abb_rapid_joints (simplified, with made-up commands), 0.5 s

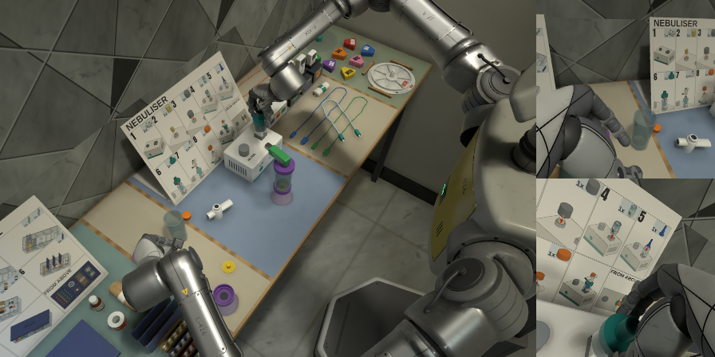R joints 92 60 -105 97 -119 65 -76, 654 -282 992, -1 2 -100, 82 -57 -2, 41, tips 14 21 134, 26 78 135, 8 77 135, -11 47 60. L joints 42 57 -38 99 84 -55 37, 678 220 1013, -25 -56 -79, -96 25 12, 14, tips 15 -29 134, 16 -73 135, 7 -47 80, -11 -43 71. Torso joints 802. Base. Camera 331 572 1915, 19 -56 -81, -94 -35 2
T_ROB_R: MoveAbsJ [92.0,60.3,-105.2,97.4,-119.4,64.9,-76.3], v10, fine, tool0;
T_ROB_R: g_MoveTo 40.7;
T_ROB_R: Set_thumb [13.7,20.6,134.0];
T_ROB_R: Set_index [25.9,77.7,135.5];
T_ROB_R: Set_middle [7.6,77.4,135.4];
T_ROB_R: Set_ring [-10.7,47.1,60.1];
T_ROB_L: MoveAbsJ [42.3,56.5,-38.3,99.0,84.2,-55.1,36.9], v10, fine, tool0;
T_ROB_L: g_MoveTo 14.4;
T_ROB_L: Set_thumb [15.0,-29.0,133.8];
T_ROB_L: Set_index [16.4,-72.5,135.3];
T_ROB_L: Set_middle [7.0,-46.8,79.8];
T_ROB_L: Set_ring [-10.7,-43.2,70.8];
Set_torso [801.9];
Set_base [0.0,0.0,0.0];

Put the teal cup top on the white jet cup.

T_ROB_R: MoveAbsJ [88.2,46.3,-100.3,73.3,-98.2,95.8,-39.4], v200, fine, tool0;
T_ROB_R: g_MoveTo 25.6;
T_ROB_R: Set_thumb [13.2,50.0,126.0];
T_ROB_R: Set_index [23.6,62.3,132.1];
T_ROB_R: Set_middle [6.6,64.4,131.4];
T_ROB_R: Set_ring [-10.6,46.4,60.4];
T_ROB_L: g_MoveTo 14.3;
T_ROB_L: Set_thumb [15.5,-29.0,133.9];
T_ROB_L: Set_index [16.3,-72.1,135.3];
T_ROB_L: Set_middle [6.9,-46.9,80.0];
T_ROB_L: Set_ring [-10.7,-43.2,70.9];
Set_base [-0.1,0.1,0.0];
